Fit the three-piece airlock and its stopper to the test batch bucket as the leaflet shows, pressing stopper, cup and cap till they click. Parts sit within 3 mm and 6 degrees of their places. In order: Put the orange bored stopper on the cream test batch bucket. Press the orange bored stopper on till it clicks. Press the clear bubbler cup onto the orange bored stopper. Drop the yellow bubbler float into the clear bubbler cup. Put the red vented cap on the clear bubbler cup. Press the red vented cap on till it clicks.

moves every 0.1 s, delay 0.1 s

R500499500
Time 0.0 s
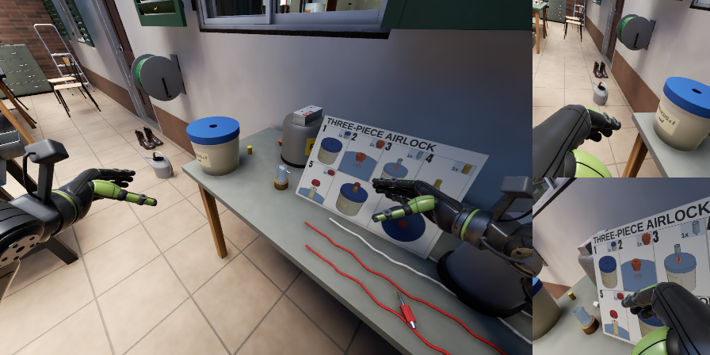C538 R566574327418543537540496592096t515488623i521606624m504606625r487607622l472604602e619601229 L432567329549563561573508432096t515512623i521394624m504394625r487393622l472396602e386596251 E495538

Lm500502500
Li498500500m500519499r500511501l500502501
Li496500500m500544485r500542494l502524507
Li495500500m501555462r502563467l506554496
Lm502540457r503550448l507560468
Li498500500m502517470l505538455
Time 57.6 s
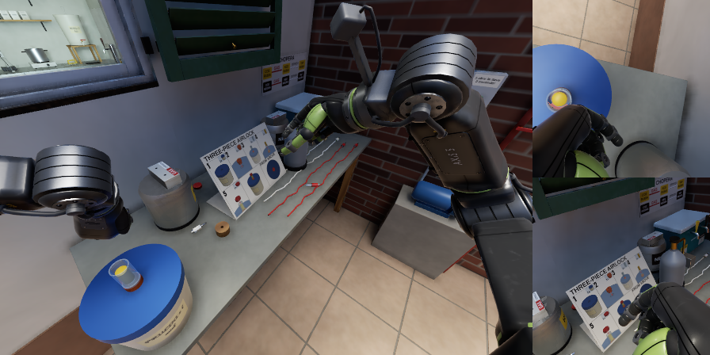C538 R512542333432573509512499599034t515513624i515580625m507544574r490540566l479539560e596559300 L418573321465540585525417549039t515490624i515417625m506457574r490460566l479461559e378523257 E495538

B510482505
B504492502
B503497501
B506498502
B512496504
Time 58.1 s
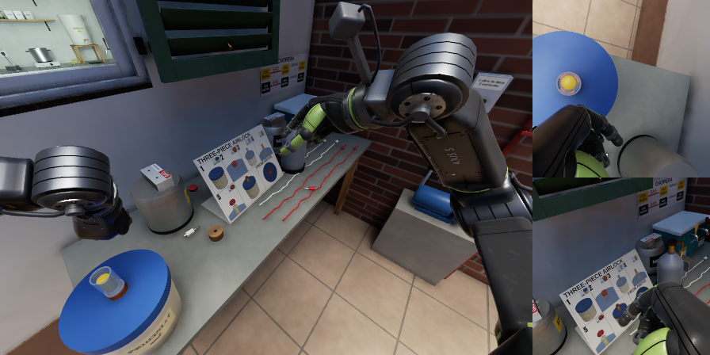C538 R512541333432573509512499599034t515513624i515580625m507544574r490540566l479539560e598559303 L418573321465540585525417549039t515490624i515417625m506457574r490460566l479461559e381524259 E495538

B518493505
B524491506
L503499502 B530489508
B535488509
B539487511
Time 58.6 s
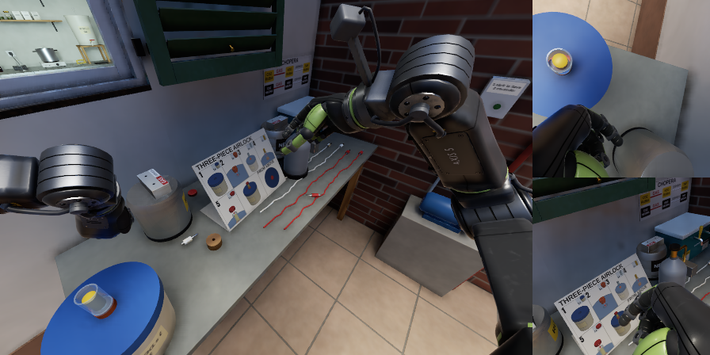C538 R513542334432573509512499599034t515513624i515580625m507544574r490540566l479539560e599559300 L419573322465540585525417549039t515490624i515417625m506457574r490460566l479461559e381523258 E495538

B542485512
B547483513
B550482514
B554481515
B556481516
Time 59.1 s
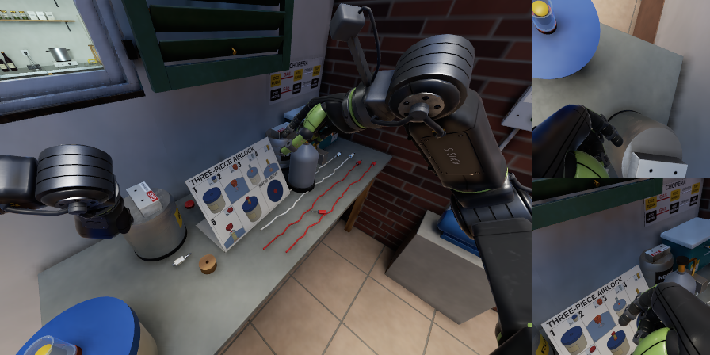C538 R513541334432573509512499599034t515513624i515580625m507544574r490540566l479539560e599559300 L419573322465540585525417549039t515490624i515417625m506457574r490460566l479461559e381523258 E495538

B557480516
B559480516
B560479516
B559479516
B559479517
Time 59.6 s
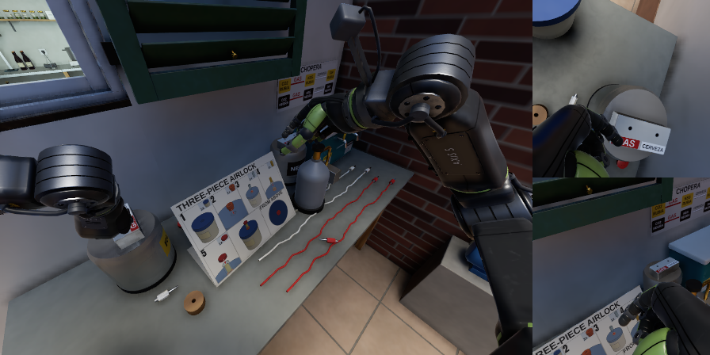C538 R513542334432573509512499599034t515513624i515580625m507544574r490540566l479539560e599559299 L419573322465540585525417549039t515490624i515417625m506457574r490460566l479461559e381523256 E495538

B558480517
B557480516
B555481515
L500499499 B552482514
B548483513
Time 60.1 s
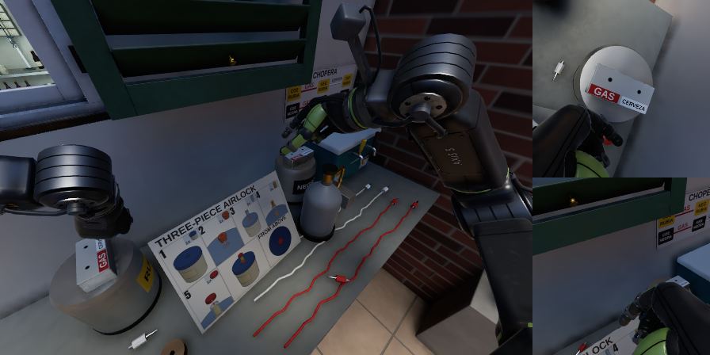C538 R513542333432573509512499599034t515513624i515580625m507544574r490540566l479539560e598559299 L418573321465540585525417550039t515490624i515417625m506457574r490460566l479461559e381523256 E495538

B545484513
B541486512
B537487510
B532488509
B527490508
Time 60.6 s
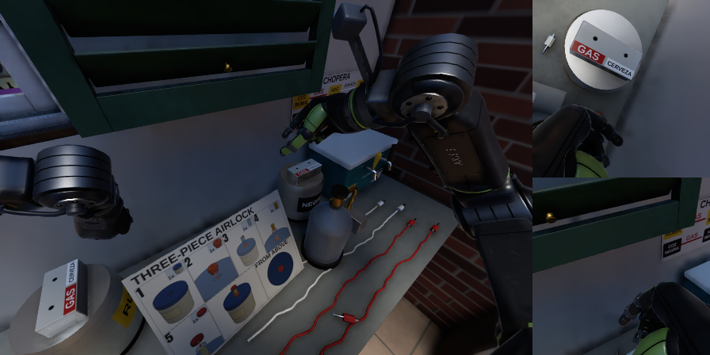C538 R513541333432573509512499599034t515513624i515580625m507544574r490540566l479539560e599559300 L419573321465540585525417550039t515490624i515417625m506457574r490460566l479461559e381523257 E495538

B522492506
B516494504
B511496503
hold
hold
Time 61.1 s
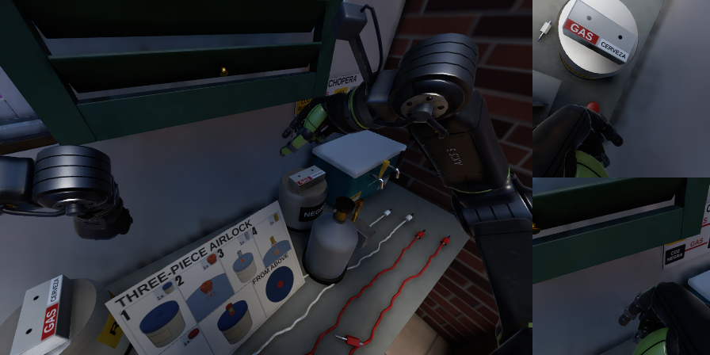C538 R513541333432573509512499599034t515513624i515580625m507544574r490540566l479539560e599559301 L419573321465540585525417550039t515490624i515417625m506457574r490460566l479461559e381523258 E495538

hold
hold
hold
hold
hold
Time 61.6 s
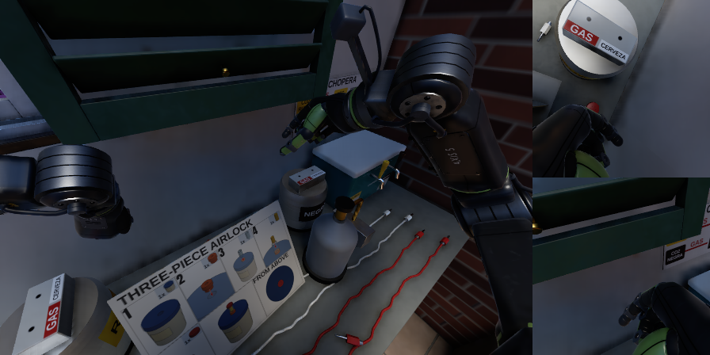C538 R513541334432573509512499599034t515513624i515580625m507544574r490540566l479539560e599559303 L419573322465540585525417549039t515490624i515417625m506457574r490460566l479461559e382523259 E495538

hold
hold
E505502
E526508
E558517
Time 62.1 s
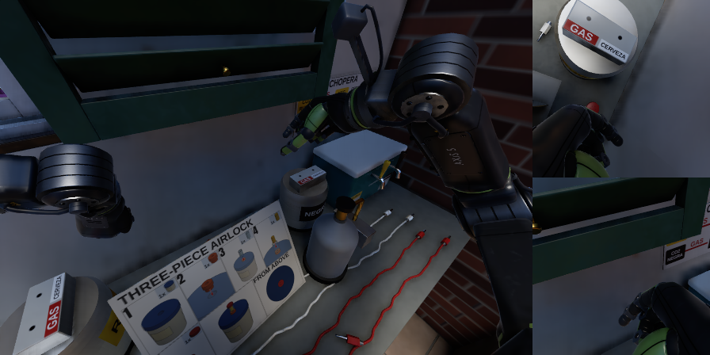C538 R514541333432573510513499599034t515513624i515580625m507544574r490540566l479539560e600559301 L420573323466540585525417549039t515490624i515417625m506457574r490460566l479461559e382523261 E496539

E592528
E616535
E624538
E615535
R500499499 L500499499 E590527
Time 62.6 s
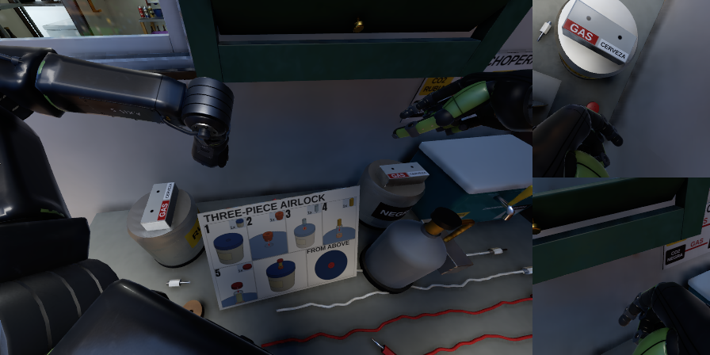C547 R566538316446573542561499580034t515513624i515580625m507544574r490540566l479539560e624555245 L479569354513540591546417530039t515490624i515417625m506457574r490460566l479461559e415520318 E526548

E554516
hold
hold
hold
hold
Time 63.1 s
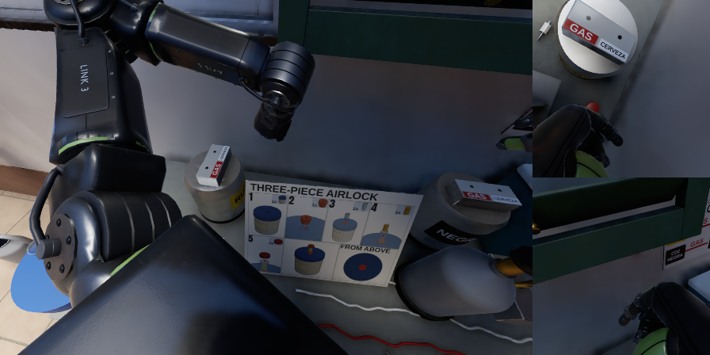C552 R585536299458573554578499562034t515513624i515580625m507544574r490540566l479539560e625554216 L510568357535540585552417518039t515490624i515417625m506457574r490460566l479461559e440518338 E540552

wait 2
L499504499500500501500
L499511499500500502500
L499520500500500503500
L499527501499500505500
L500533502497500508500
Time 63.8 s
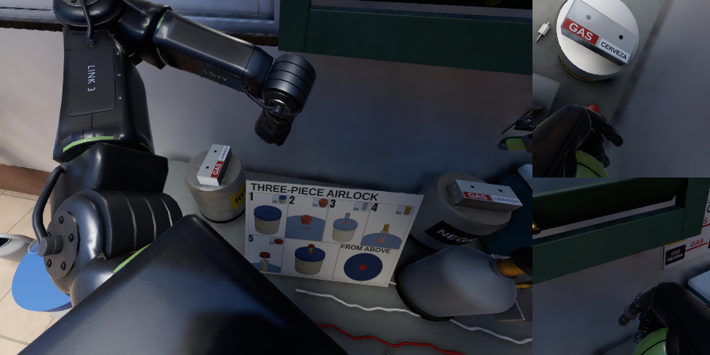C552 R585536299458573554578499562034t515513624i515580625m507544574r490540566l479539560e625554216 L510573357534541585555418518039t515490624i515417625m506457574r490460566l479461559e442520340 E540552

L501536502495500511500e523506508
L502538502493500512500
L502537502491501512500
L502537502490501512500
L502537502490500512500
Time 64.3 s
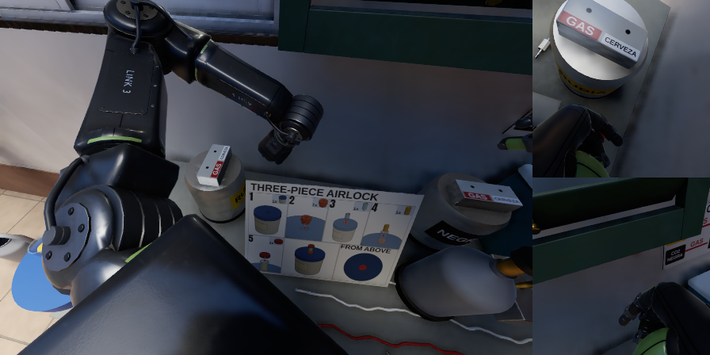C552 R585536299458573554578499562034t515513624i515580625m507544574r490540566l479539560e624554216 L511593359525555579569433525039t515490624i515417625m506457574r490460566l479461559e453525344 E540552

L502537502489499512500
L502537502489499512500e528515504
L502537502489499512500
L502537502490499512500
L502538501491500513500
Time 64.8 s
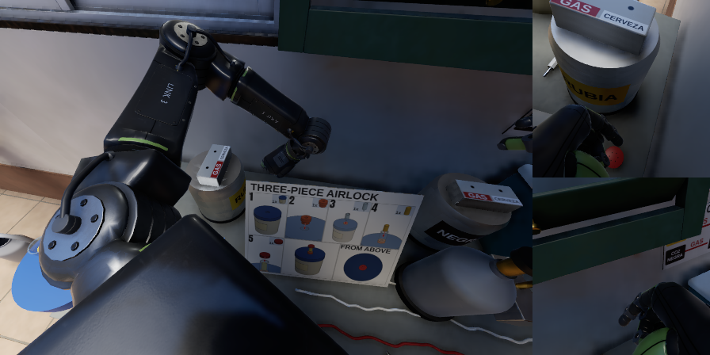C552 R585536299458573554578499562034t515513624i515580625m507544574r490540566l479539560e624554216 L512615360509574567582457538039t515490624i515417625m506457574r490460566l479461559e468534346 E540552

L502537499492501514500
L501537496493501515500
L501536494494501515500
L500531489495502513500
L499524485496502511500
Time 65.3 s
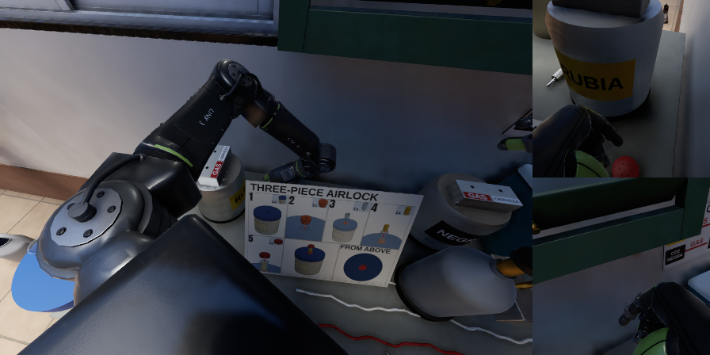C552 R585536299458573554579499562034t515513624i515580625m507544574r490540566l479539560e624554216 L512636359487583555590486542039t515490624i515417625m506457574r490460566l479461559e485549345 E540552

L498514486498501507500
L497507489499501504500
L498502494
L499500497500500501500
hold
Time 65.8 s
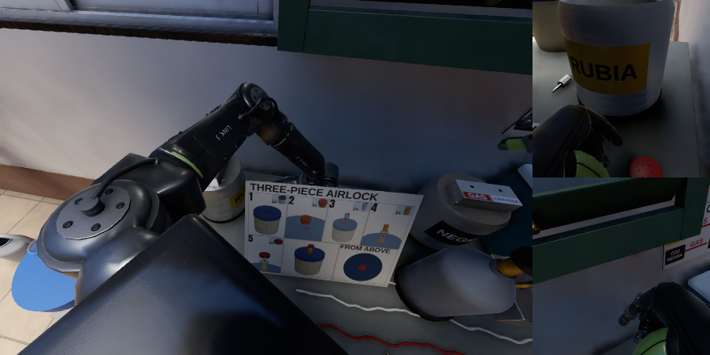C552 R585536299458573554578499562034t515513624i515580625m507544574r490540566l479539560e624554216 L511644353478583552592500540039t515490624i515417625m506457574r490460566l479461559e492557342 E540552

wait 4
L499499500
hold
hold
hold
L497504502
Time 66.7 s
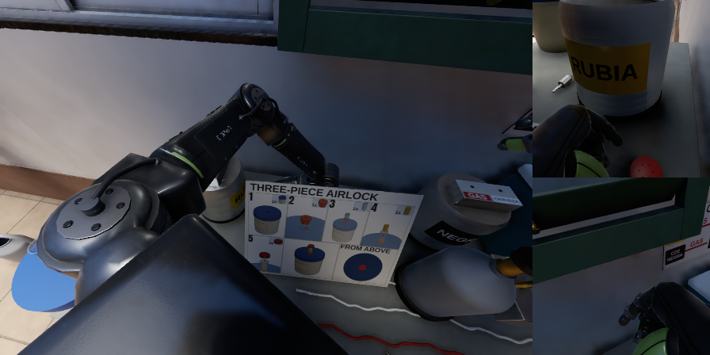C552 R585536299458573554578499562034t515513624i515580625m507544574r490540566l479539560e624554216 L511644353477582552592500540039t515490624i515417625m506457574r490460566l479461559e492557342 E540552

L495508506
L494513509
L494515511
L495514509e495514499
L496509506e496513499
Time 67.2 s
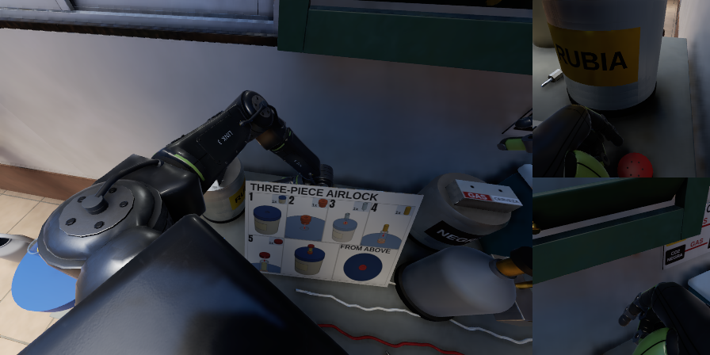C552 R585536299458573554578499562034t515513624i515580625m507544574r490540566l479539560e624554216 L509650358477582552592500540039t515490624i515417625m506457574r490460566l479461559e492561341 E540552

L497506503e497508499
L498503503
hold
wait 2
Lt500495500i500505500
hold
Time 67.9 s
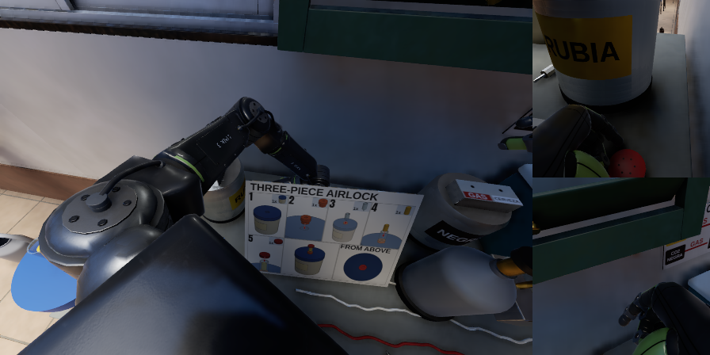C552 R585536299458573554578499562034t515513624i515580625m507544574r490540566l479539560e624554216 L508653359477582552592500540039t515490624i515417625m506457574r490460566l479461559e490564341 E540552

Lt500495500i500505500
Lt500496500i500505500
Lt500497500i500505500
Lt500497500i500505500
Lt500496500i500505500
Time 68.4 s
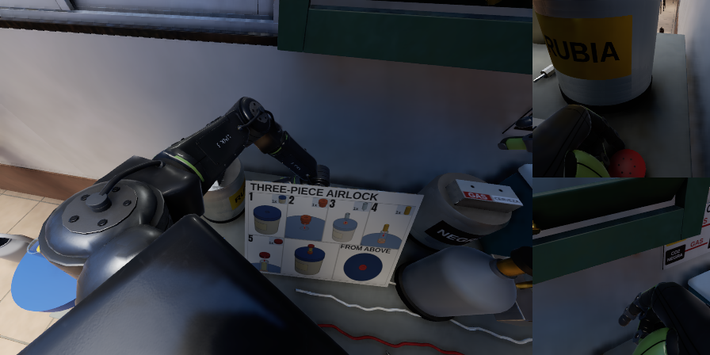C552 R585536299458573554578499562034t515513624i515580625m507544574r490540566l479539560e624554216 L508653359477582552592500540028t515484624i515425625m506457574r490460566l479461559e490564341 E540552

Lt500496500i500505500
Lt500499500i500501500
Lt500495499i500506499m500500499r500500499
Lt501490498i501511497m500500497r500500497l500499498
Lt501487498i501513497l501500497
L499497499m500500497r500500497l501500497
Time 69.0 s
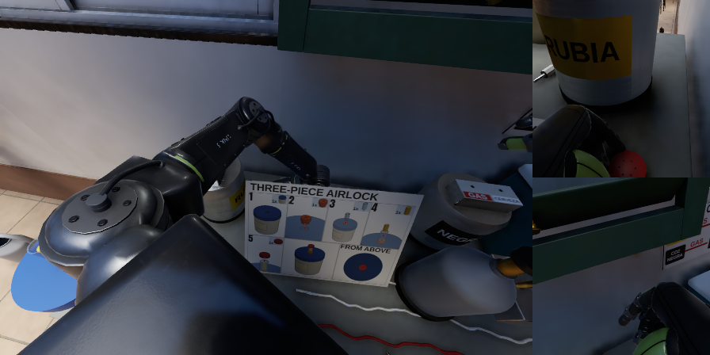C552 R585536299458573554578499562034t515513624i515580625m507544574r490540566l479539560e624554216 L508653359477582552592500540024t515481624i515428625m506457573r490460565l479461559e490564341 E540552

L499493499t501486498m500500497r500500497l501499497
L500486499501498498500i502512498m500500497r500500497l500500497
L501478497504495495500m500500497r500500497l500500498
L502472497505493492500m500500497r500500497l500500498
L504469498504493488500
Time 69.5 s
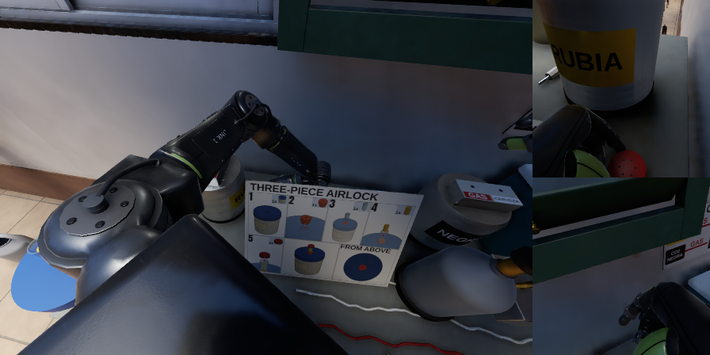C552 R585536299458573554578499562034t515513624i515580625m507544574r490540566l479539560e624554216 L508648359478582553590496543023t515481624i516428625m506456568r491460560l479461554e488560343 E540552

L504465501502497485500i501513497m500500497r499499498l500499498
L504458504500502484500
L502453504500505484500
L499452502500507485500m500499498r500499499l500499499
L495454498501509485500
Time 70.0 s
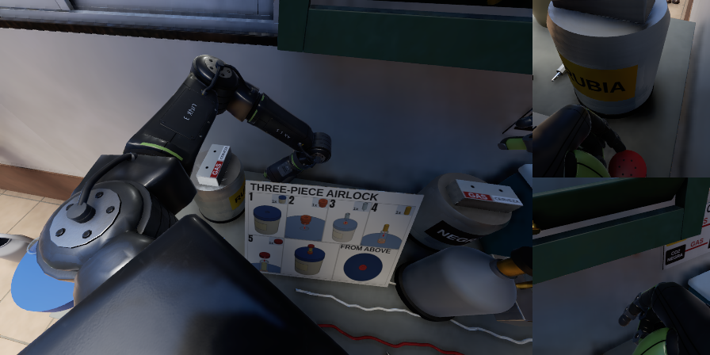C552 R585536299458573554578499562034t515513624i515580625m507544574r490540566l479539560e624554216 L511627360500583555585471544023t515481624i515429625m506456564r490459557l479460552e472544347 E540552

L491455495504509486500e454475496
L486455494506510487500t500487498r500499499l500499500e452479492
L481457492506511489500e447487489
L478459493506512491500e447493485
L477459495507513493500
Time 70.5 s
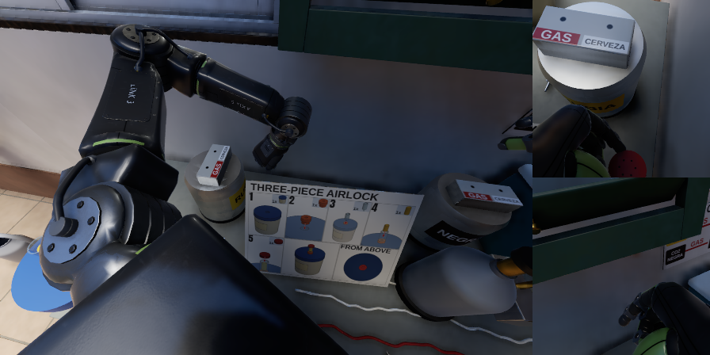C552 R585536299458573554578499562034t515513624i515580625m507544574r490540566l479539560e624554216 L507603358531575558581447526024t515481624i515429625m506455563r490458556l478458551e445533344 E540552

L478462498506513497500
L483465501505512500500
L488471503503510502500
L493479503502507503500
L496487502501504503500
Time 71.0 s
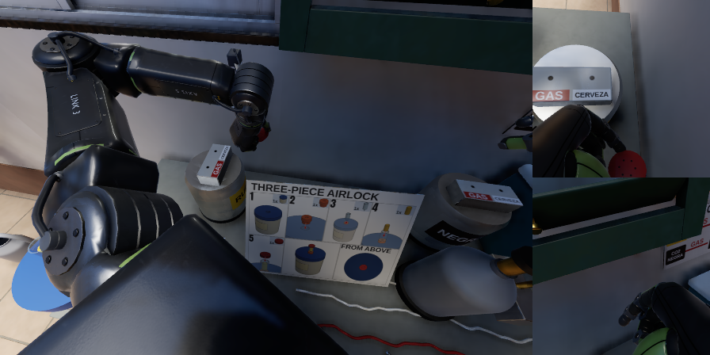C552 R586536299458573554578499562034t515513624i515580625m507544574r490540566l479539560e625554216 L498583357549568555581441501024t515481624i515429625m506455563r490458556l478458551e423533335 E540552

hold
L500498499
hold
hold
hold
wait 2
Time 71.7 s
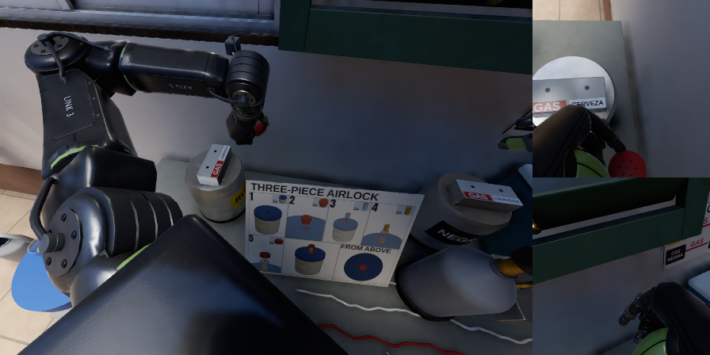C552 R585536299458573554578499562034t515513624i515580625m507544574r490540566l479539560e625554216 L496580358549569554582443498024t515481624i515429625m506455563r490458556l478458551e422533335 E540552

L501498498
hold
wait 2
B499499502
Lt502487497r500499500 B495497510
B488494521
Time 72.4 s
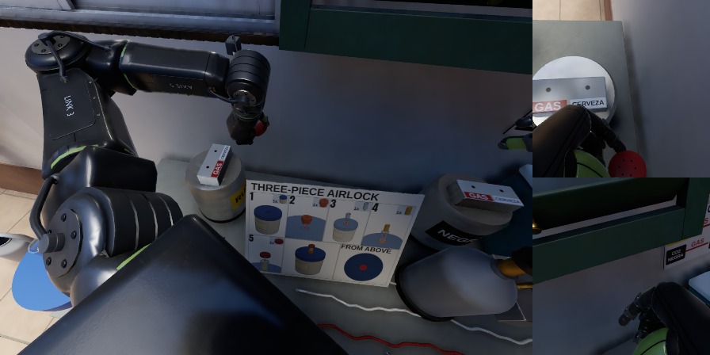C552 R586536299458573554578499562034t515513624i515580625m507544574r490540566l479539560e625554215 L497580358549569554582443498024t515481624i515429625m506455563r490458556l478458551e423533335 E540552

B482491532
B477488542
B472485552
L500499498 B468482560
B465479567
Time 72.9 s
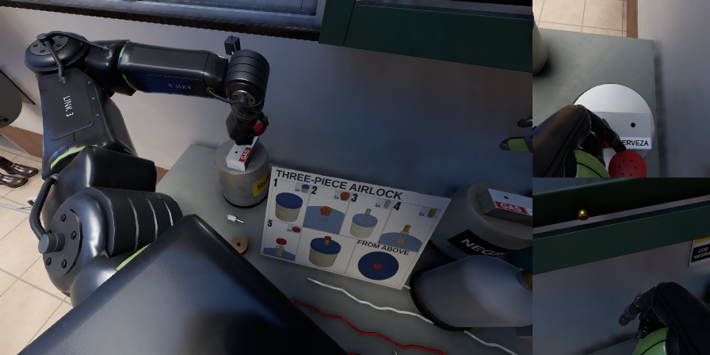C552 R585536298459573554578499562034t515513624i515580625m507544574r490540566l479539560e625553214 L496580357549569554582443498024t515481624i515429625m506455563r490457556l478458551e425533338 E540552

B462477572
B459476576
B458475579
B459475579
B459475578
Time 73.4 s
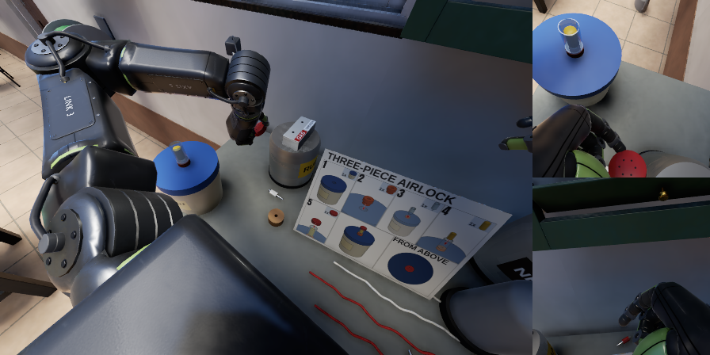C552 R586536299458573554578499562034t515513624i515580625m507544574r490540566l479539560e626554214 L497580358549569554582443498024t515481624i515429625m506455563r490457556l478458551e427533339 E540552

B460476576
B462478572
B464479567
B468482559
B473485551
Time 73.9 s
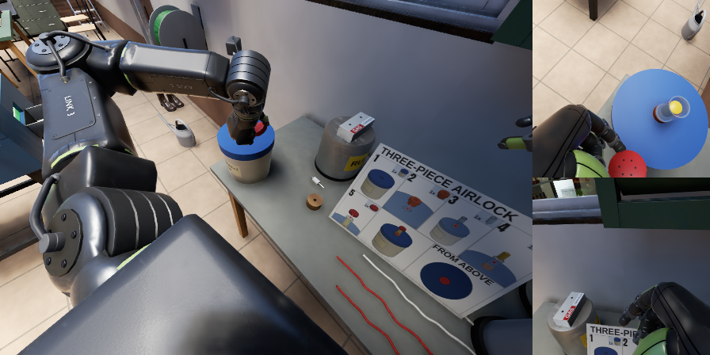C552 R586536299458573554578499562034t515513624i515580625m507544574r490540566l479539560e625554216 L497580358549569554582443498024t515481624i515429625m506455563r490457556l478458551e426533339 E540552

B478487543
B483490532
B488494522
B494498510
hold
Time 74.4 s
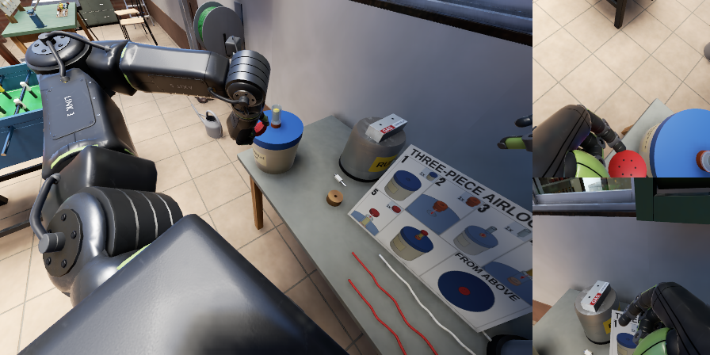C552 R586536299458573554578499562034t515513624i515580625m507544574r490540566l479539560e625554217 L497580358549568554582443498024t515481624i515429625m506455563r490457556l478458551e423533336 E540552

hold
hold
hold
Lt500487498
hold
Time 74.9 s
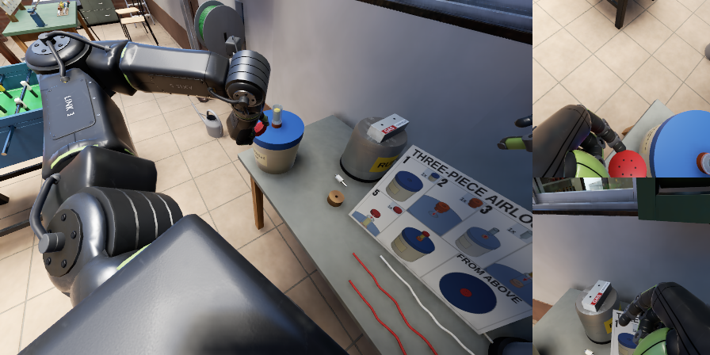C552 R585536299458573554578499562034t515513624i515580625m507544574r490540566l479539560e625554216 L497580358549569554582443498024t515481624i515429625m506455563r490457556l478458551e422533334 E540552

hold
hold
L501499502501502501500
L501499505502505503500
L501499509503509505500
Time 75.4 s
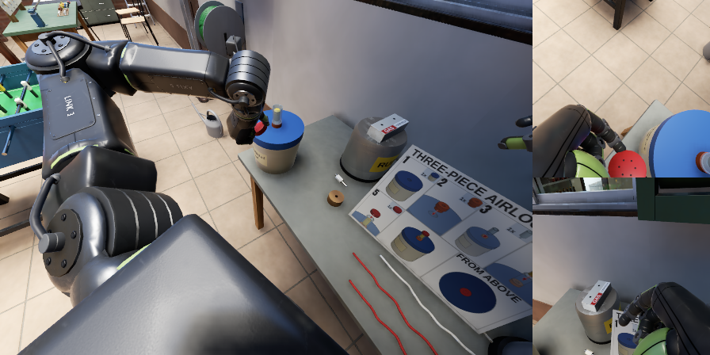C552 R586536299458573554578499562034t515513624i515580625m507544574r490540566l479539560e625554216 L497580359549569553583444496024t515481624i515429625m506455563r490457556l478458551e422533335 E540552

L502498512504512506500
L503498515505514507500
L504499517505515508500
L504499519505515509500
L504499521506516509500
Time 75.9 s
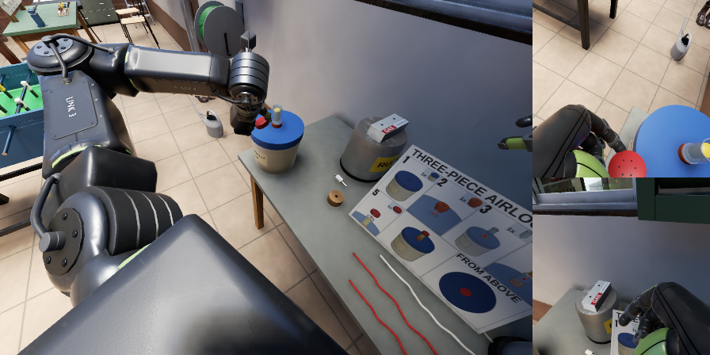C552 R586536299458573554578499562034t515513624i515580625m507544574r490540566l479539560e625554216 L499580367552572546585457471024t515481624i515429625m506455563r490457556l478458551e422534335 E540552

L505500523506516508500
L506500524506515508500
L506501523506515508500
L507501522506516508500
L507500521506516508500e503498501
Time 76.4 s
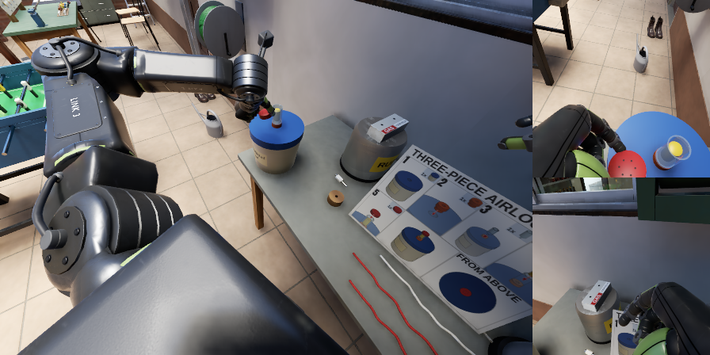C552 R585536299458573554578499562034t515513624i515580625m507544574r490540566l479539560e625554216 L502581380553576538578474443024t515481624i515429625m506455563r490457556l478458551e422535335 E540552

L507500521506516509500e502496501
L507499522506516509500
R500499498 L508499523505515508500
L508500521505513507500
L508501518505512506500
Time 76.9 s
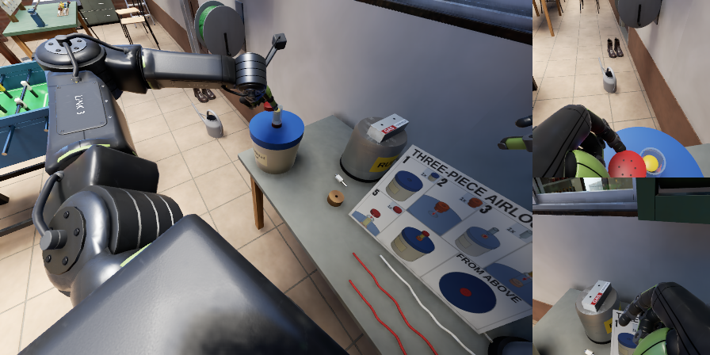C552 R585536299458573554578499562034t515513624i515580625m507544574r490540566l479539560e625554216 L506582392551581531560492421024t515481624i515429625m506455563r490457556l478458551e424534336 E540552

L507502511504509505500
L505503505502506503500e504505503
L503501501501503501500
hold
hold
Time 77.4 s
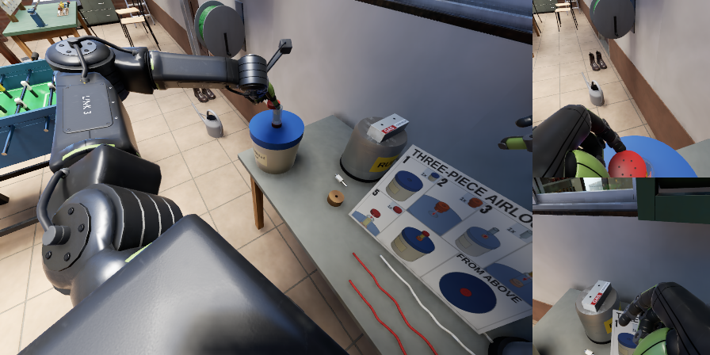C552 R585536299458573554578499562034t515513624i515580625m507544574r490540566l479539560e625553216 L509584397549582528550500414024t515481624i515429625m506455563r490457556l478458551e426535337 E540552

hold
L505501502
L509503505
L509503505500500499500
L506501503
L503501501
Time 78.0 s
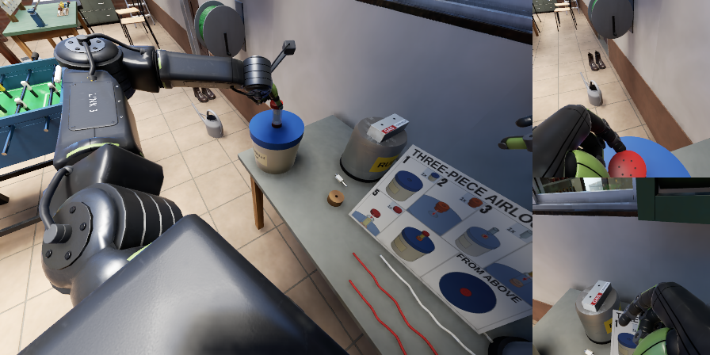C552 R585536299458573554578499562034t515513624i515580625m507544574r490540566l479539560e625554216 L511585399550582528550499414024t515481624i515429625m506455563r490457556l478458551e429535338 E540552

L500501499
L499502498
L500503498
L500504498
L500503499
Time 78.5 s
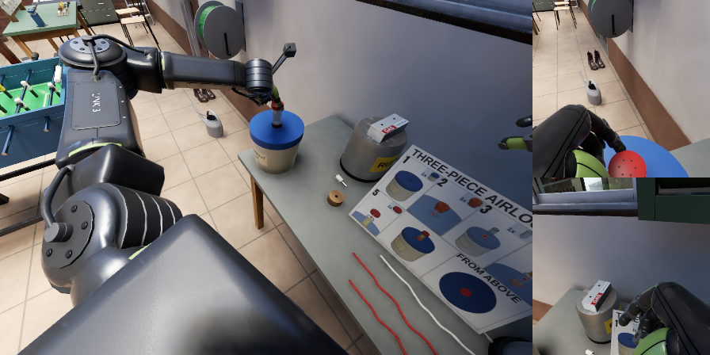C552 R585536299458573554578499562034t515513624i515580625m507544574r490540566l479539560e625553216 L512587400550582528551499414024t515481624i515429625m506455563r490457556l478458551e430535339 E540552

L500501499
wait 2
Lt501493499i501506499
Lt500499500i500501500
Lt500502500i500498500
Lt500504500i500496500
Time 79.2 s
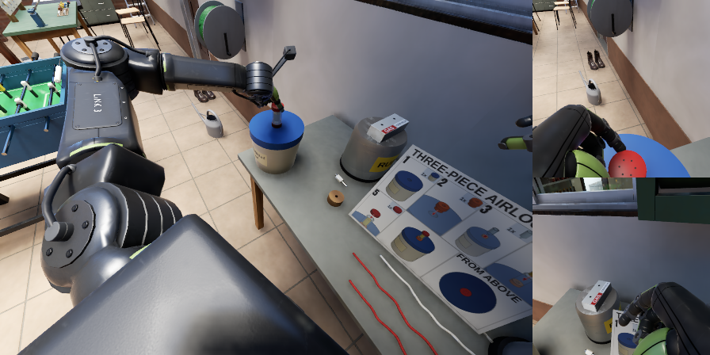C552 R585536299458573554578499562034t515513624i515580625m507544574r490540566l479539560e625553216 L512588400550582528550499414025t515482624i515428626m506455563r490457556l478458551e430536339 E540552

Lt500506500i500493500m500501503r500501502l500501501
Lm500500506r500500504l501502505
Lt500502500m500500506r500501504l500501503
Lm500500506l501502503
L500496498m500501505r500503504l501502503
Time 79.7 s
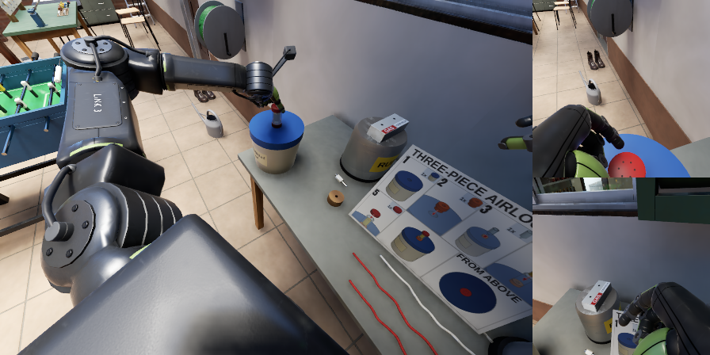C552 R585536299458573554578499562034t515513624i515580625m507544574r490540566l479539560e625554216 L512588400550582528550499414034t515487624i515421626m506456569r490458560l478460555e430536339 E540552

L500490498m500500504r500502504
L501486497l500500502
L502488495r500500502l500500501
L504493491m500500501r500500502l500500501
L507497484l500500501
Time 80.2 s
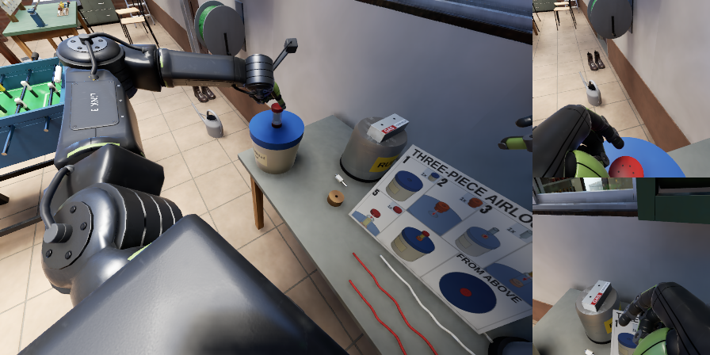C552 R585536299458573554578499562034t515513624i515580625m507544574r490540566l479539560e625553216 L513584399550582528551499414034t515487624i515420626m506456574r490460565l479462558e429535339 E540552

L509498482
L508499484l500499501
L505501489
L502504495
L500507498
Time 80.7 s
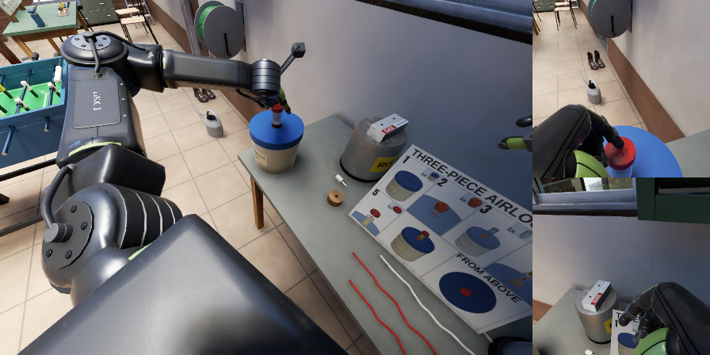C552 R585536299458573554578499562034t515513624i515580625m507544574r490540566l479539560e625554216 L516584392550582529551499414034t515487624i515420626m506456574r490460566l478461559e431534340 E540552

L499509498
L498509498
L498512497t500499500i499500500
L498513498
hold
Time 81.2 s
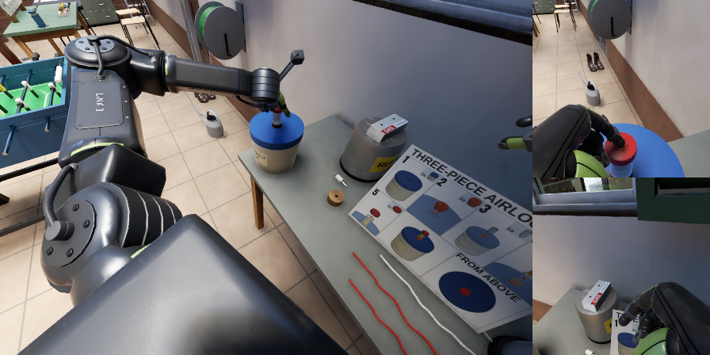C552 R586536299458573554578499562034t515513624i515580625m507544574r490540566l479539560e625554217 L516586392550581530550501414034t515487624i517420625m506456574r490460566l478461559e431536341 E540552

L499508499
L500502500i497500500
L500497501i496501500
L500491500e501493499
L500489499
